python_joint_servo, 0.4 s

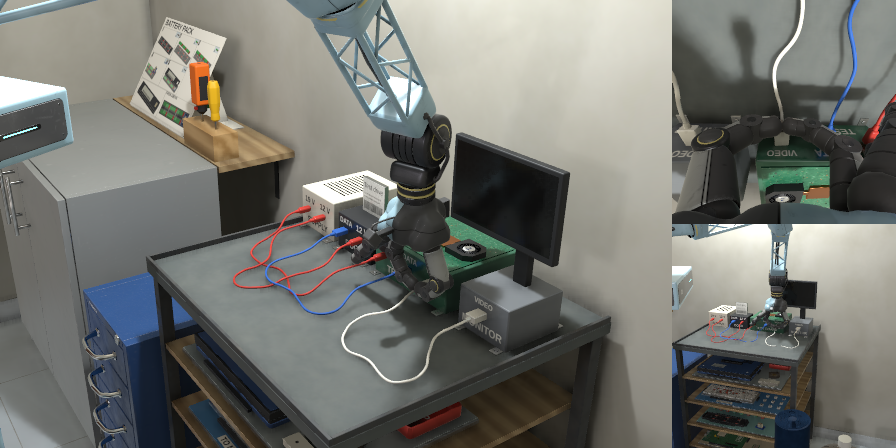R joints -26 71 34 86 -53 35 -71, 543 579 44, -1 11 -99, -90 43 6, 0, tips 0 -14 157, 30 126 156, 0 7 160, -30 126 155. Torso joints 680. Base. Camera 1010 -475 676, -46 79 -41, 86 51 0
arm.servo_j([-0.450, 1.237, 0.601, 1.503, -0.923, 0.605, -1.233])
arm.gripper.move(0.000)
arm.move_thumb(0.000, -0.014, 0.157)
arm.move_index(0.030, 0.126, 0.156)
arm.move_middle(0.000, 0.007, 0.160)
arm.move_ring(-0.030, 0.126, 0.155)
torso.move(0.680)
base.move(0.000, 0.000, 0.000)

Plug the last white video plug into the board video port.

arm.servo_j([-0.464, 1.257, 0.612, 1.454, -0.911, 0.629, -1.245])
arm.move_thumb(0.000, -0.011, 0.156)
arm.move_middle(0.000, 0.003, 0.157)
arm.move_ring(-0.030, 0.121, 0.160)
